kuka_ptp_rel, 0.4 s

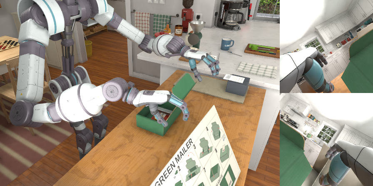R joints 34 39 -14 106 27 -42 18, 805 -304 205, 60 11 -79, 78 14 61, 74, tips 21 11 153, 30 105 154, 6 105 154. L joints 50 36 -41 105 11 -45 42, 825 108 209, 59 -17 -79, -77 20 -61, 74, tips 22 -10 153, 30 -105 154, 5 -105 155. Torso joints 552. Base. Camera 1015 -936 725, -42 74 -52, 88 48 -2

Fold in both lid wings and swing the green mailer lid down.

R: PTP_REL {A1 -4.46, A2 -4.48, A3 1.47, A4 1.64, A5 -5.57, A6 8.14, A7 -0.43}
R: GRIP(73.9)
L: PTP_REL {A1 -5.74, A2 -4.21, A3 2.49, A4 0.93, A5 -11.29, A6 6.77, A7 2.57}
L: GRIP(74.0)
